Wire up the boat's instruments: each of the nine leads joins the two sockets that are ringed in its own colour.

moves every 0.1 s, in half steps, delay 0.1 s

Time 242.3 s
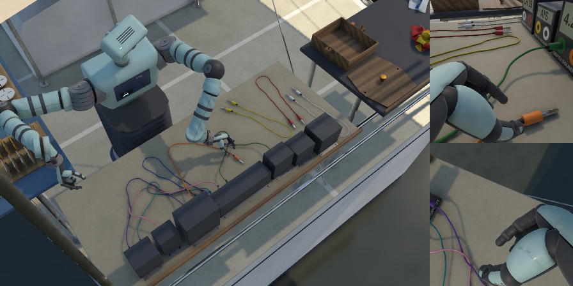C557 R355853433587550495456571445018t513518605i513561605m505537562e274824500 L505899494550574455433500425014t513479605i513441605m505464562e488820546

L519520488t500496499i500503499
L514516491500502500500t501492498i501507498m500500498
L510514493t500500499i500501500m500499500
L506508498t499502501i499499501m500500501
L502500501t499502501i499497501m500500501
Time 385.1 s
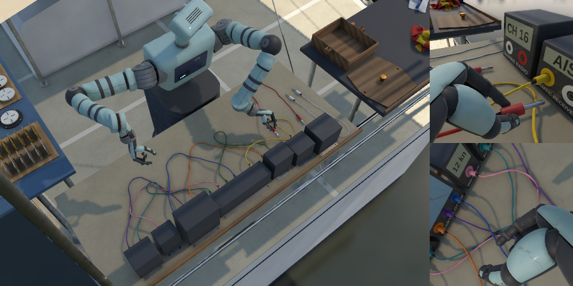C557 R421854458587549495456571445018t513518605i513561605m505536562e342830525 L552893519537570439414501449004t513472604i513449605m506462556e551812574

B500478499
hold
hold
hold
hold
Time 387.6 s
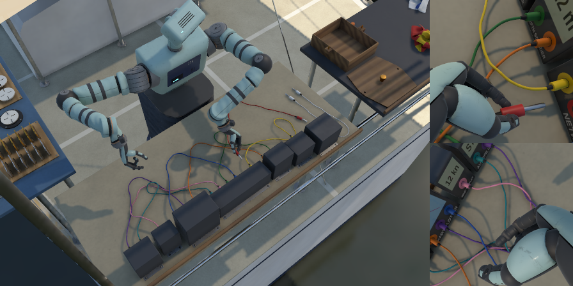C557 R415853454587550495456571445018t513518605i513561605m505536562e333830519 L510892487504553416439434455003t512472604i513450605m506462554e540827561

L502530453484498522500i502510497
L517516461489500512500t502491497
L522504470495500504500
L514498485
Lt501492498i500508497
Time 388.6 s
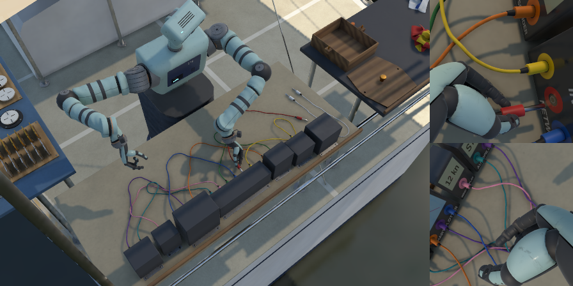C557 R415853454587550495456571445018t513518605i513561605m505536562e333830519 L512898475499546411449423461004t513472604i513449605m506463554e540839560

L513502494
L509498495
L508496493
L508496491
Lt501495499
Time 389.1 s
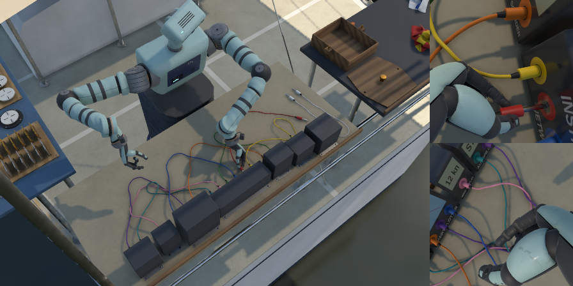C557 R415853454587550495456571445018t513518605i513561605m505536562e333830519 L515899472499546411449423461003t512472604i513449605m506463556e540840560

Lt501494499i501506498
Lt501496499i501504499
Li501505499
hold
Lt501496499
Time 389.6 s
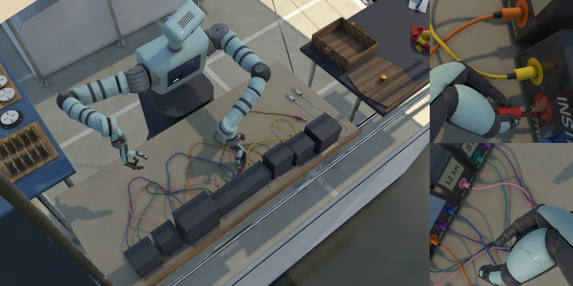C557 R415853454587550495456571445018t513518605i513561605m505536562e333830519 L516899471499546411449423461003t512471604i513450605m506463556e540840560

L499496504
L493496511
L489496518
L487496521
L489498518
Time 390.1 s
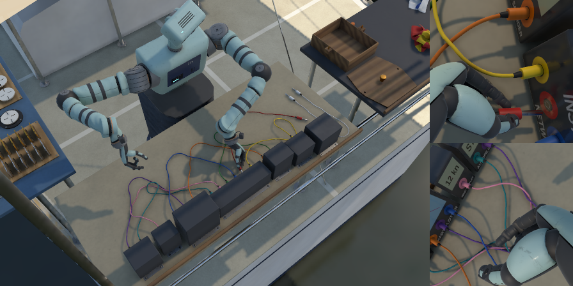C557 R415853454587550495456571445018t513518605i513561605m505536562e333830519 L514898474499545411449423461003t512472604i513450606m506463556e540840560

L493498512
hold
hold
L506494498
L511492496
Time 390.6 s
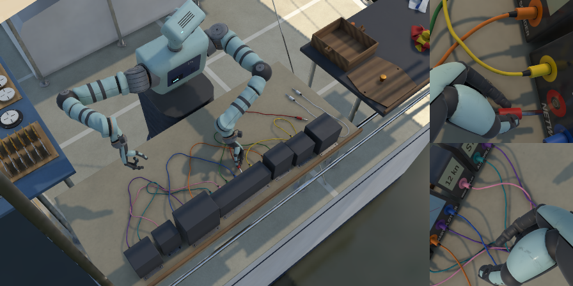C557 R415853454587550495456571445018t513518605i513561605m505536562e333830519 L513899475499546411449423461003t512472604i513450606m506463556e540839560

L516492497
L516492497
L511494496
L509496495
L508496491
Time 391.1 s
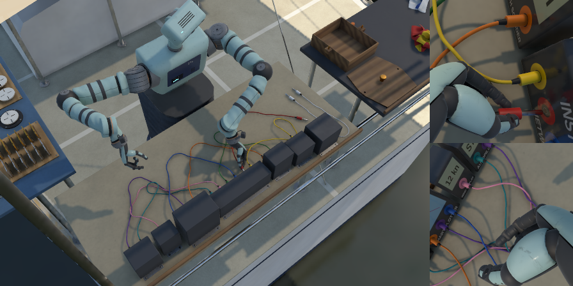C557 R415853454587550495456571445018t513518605i513561605m505536562e333830519 L516898473499546411449423461003t512472604i513450606m506463556e541839561

L508496491
L505498496
Lt501494499i501506498
Lt501493498i501507497
Lt501492498i501508497m500500499
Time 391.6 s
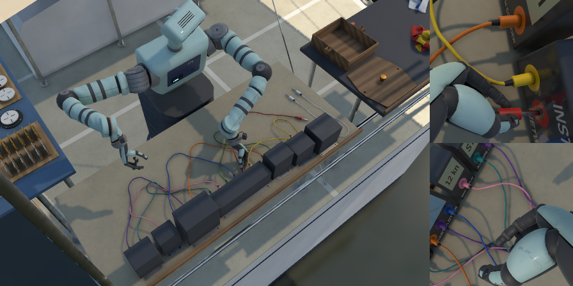C557 R415853454587550495456571445018t513518605i513561605m505536562e333830519 L518898472500546411449423461003t512472604i513450605m506463556e541839560

L500496500t502488496i502511496
L498496499502490501500t502485495i502514495m500500498
L493494498503480503500t502487496i502513496
L491494497503476503500t502484494i502515494
L490494495505476503500t502488496i502511496m500500499
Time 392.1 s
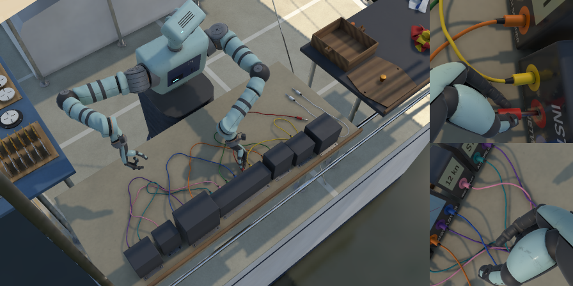C557 R415853454587550495456571445018t513518605i513561605m505536562e333830519 L517897471508547412454423455001t512471604i513451605m506462554e538839558

L498494492505482503500
L505494490
L511496488500498500500i502511496
L513498488498498501500t503486495i502514494
L510500491t504485494i503516493
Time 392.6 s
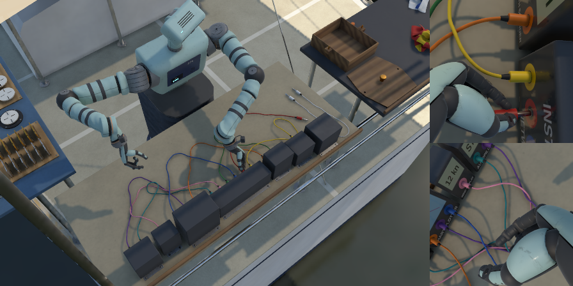C557 R415853454587550495456571445018t513518605i513561605m505536562e333830519 L518896468517550415461424448000t511468603i514453605m506462553e532839555

Lt503488495i502513494
L501500496t502488495i502513494
Lt503487495i501514494m500500501
hold
Lt504485494i503515493
hold
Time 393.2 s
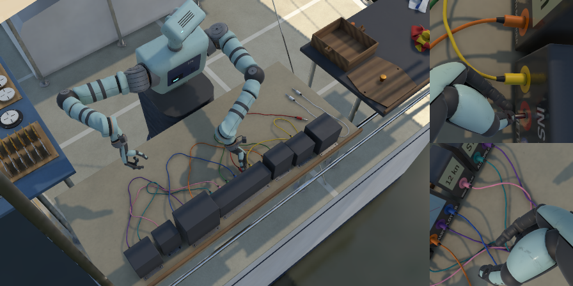C557 R415853454587550495456571445018t513518605i513561605m505536562e333830518 L519896468517549415461424448000t511466603i514455604m506463554e532839555

Lt502493497i501507496m499500502
Lt502507501i500494500m499500504
Lt501515502i499485501m500501504
Lt501518502i499484502m500500503
Lt500515501i499486501m500500502
Lt500506500i499495500m500500502
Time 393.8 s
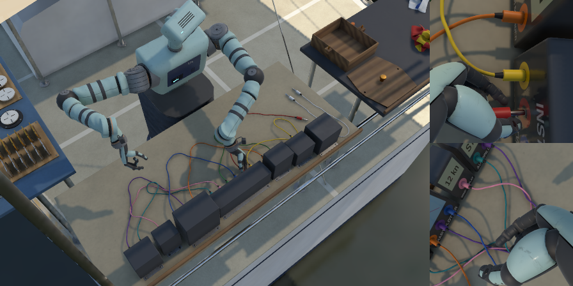C557 R415853453587550495456571445018t513518605i513561605m505536562e333830519 L518897467516549415461424448015t513480604i513441605m505463558e531840554

Lt500501500i499500500m500501504
L500496508500502500500i500502500
L497494518499510498500t500499500m500500502
L492492530497516497500
L492490534497518497500
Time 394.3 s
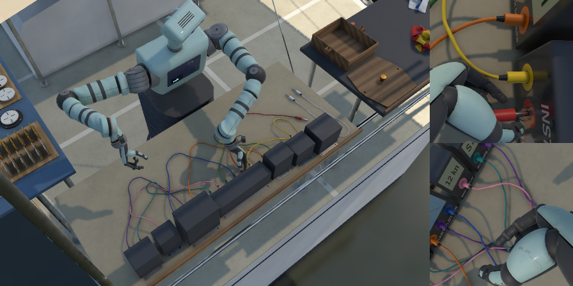C557 R415853454587550495456571445018t513518605i513561605m505536562e333830519 L517896469513549414458424451019t513483604i513439605m505464562e533839555

L494488533497518497500
L494488533495518497500
L493490531498518499500
L495494518
hold
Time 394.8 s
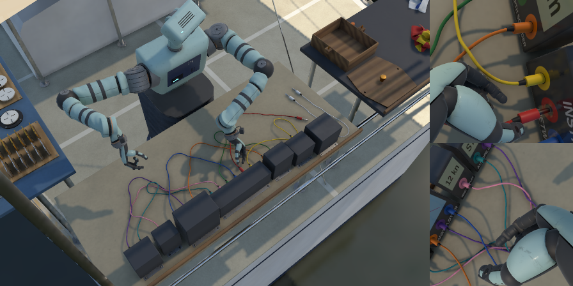C557 R415853454587550495456571445018t513518605i513561605m505536562e333830519 L515894477499546411449424461019t513482604i513439605m505464562e542836562

L501498502500500500500
hold
L502498499498500499500t500497500i500503500
L503506482495498497500t500496500i500504500
L503514468495496497500t500496500i500504500
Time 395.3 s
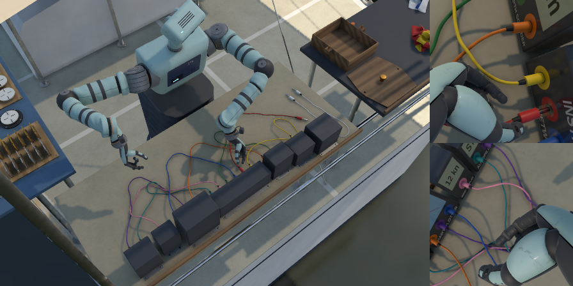C557 R415853454587550495456571445018t513518605i513561605m505536562e333830519 L515895476500545411448424462017t513481604i513440605m505464562e543836562

L501514468497498497500t499500500i500501500
L502510479t500496499i501505499m500500499
L501504491t500498500i500502500m500500501
Li500502500m499500500
Lt500495499i500505499m500500499
